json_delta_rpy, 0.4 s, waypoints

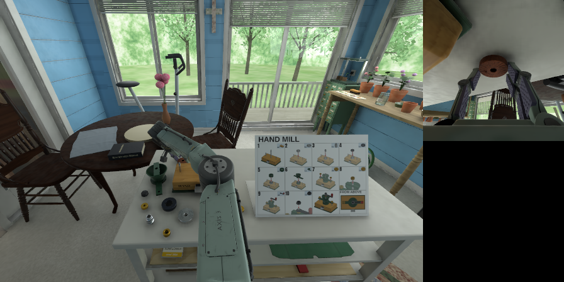R 946 249 28, 46 -20 -87, 42 91 1, 54. Base. Camera 246 11 551, 86 10 -50, 12 -99 0

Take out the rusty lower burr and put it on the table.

{"arm": {"position": {"x": -0.7, "y": 0.5, "z": 0.0}, "grip": 0.62}}
